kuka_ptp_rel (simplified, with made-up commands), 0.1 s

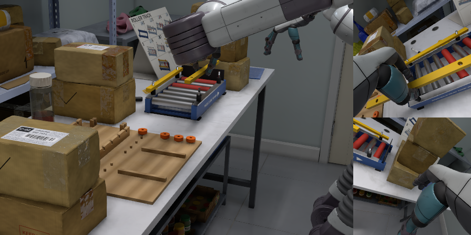R joints -19 22 52 138 44 -81 5, 304 -562 167, 0 0 -100, 94 -34 0, 119, tips 21 -14 152, 30 130 154, 6 130 155. L joints 83 11 -91 113 27 -102 97, 547 -185 167, 3 1 -100, -100 -3 -3, 6, tips 22 -39 153, 24 -75 155, 9 -56 78. Torso joints 515. Base. Camera 146 1513 617, 26 -90 -34, -96 -29 3

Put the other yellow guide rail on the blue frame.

R: PTP_REL {A1 0.05, A2 0.05, A3 0.09, A4 0.06, A5 0.09, A6 -0.05, A7 0.06}
L: PTP_REL {A1 -0.08, A2 -2.63, A3 -0.20, A4 -2.49, A5 -0.17, A6 -0.06, A7 0.21}
L: GRIP(0.0)
